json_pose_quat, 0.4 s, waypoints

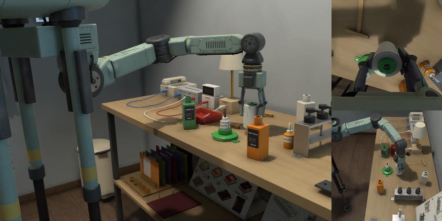R 645 -406 835, 0 1 -100, 6 -100 -1, 56. Camera -488 -892 1166, 77 59 -25, 60 -80 -5
{"arm": {"position": [0.645, -0.406, 0.835], "rotation": [0.003, -1.000, -0.031, 0.001], "gripper": 0.056}}

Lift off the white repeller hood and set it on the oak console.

{"arm": {"position": [0.645, -0.407, 0.805], "rotation": [0.002, -1.000, 0.026, 0.000], "gripper": 0.047}}
